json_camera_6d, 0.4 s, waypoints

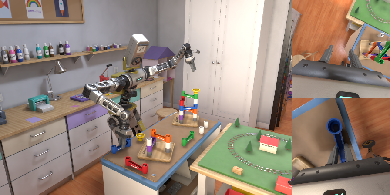R -158 313 1462, -13 98 17, -70 -21 68, 19. L 424 -248 2012, 39 90 22, -40 37 -84, 50. Base. Camera 780, -2 -95 -31
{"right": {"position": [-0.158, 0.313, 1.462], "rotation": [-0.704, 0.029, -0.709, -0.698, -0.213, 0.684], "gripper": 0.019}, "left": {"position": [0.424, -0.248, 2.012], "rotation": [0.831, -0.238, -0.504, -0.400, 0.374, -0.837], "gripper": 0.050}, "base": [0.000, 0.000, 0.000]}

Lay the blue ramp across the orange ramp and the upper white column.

{"right": {"position": [-0.141, 0.277, 1.438], "rotation": [-0.739, 0.022, -0.674, -0.665, -0.188, 0.723], "gripper": 0.009}, "left": {"position": [0.424, -0.248, 2.012], "rotation": [0.831, -0.237, -0.504, -0.400, 0.374, -0.837], "gripper": 0.050}, "base": [0.000, 0.000, 0.000]}
